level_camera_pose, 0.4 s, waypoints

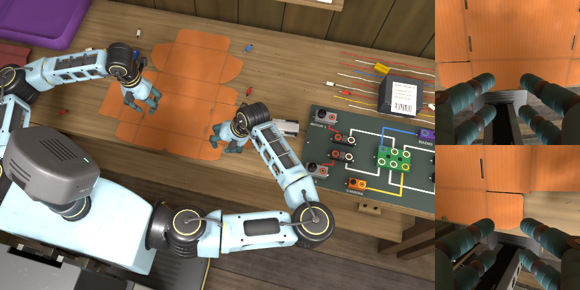R -24 1084 488, -37 93 10, 89 38 -24, 24, tips 19 -20 131, 19 20 131, -19 20 131, -19 -20 131. L -256 1020 589, 11 99 -3, 96 -12 -26, 23, tips 19 20 131, 19 -20 131, -19 -20 131, -19 20 131. Base. Camera 1181, -4 91 40, 100 4 0
R494771372463593510589538476024t500500500i500500500m500500500r500500500 L436755397511599497596488474023t500500500i500500500m500500500r500500500 B500500500

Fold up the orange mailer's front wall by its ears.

L400775397536593490589462476023
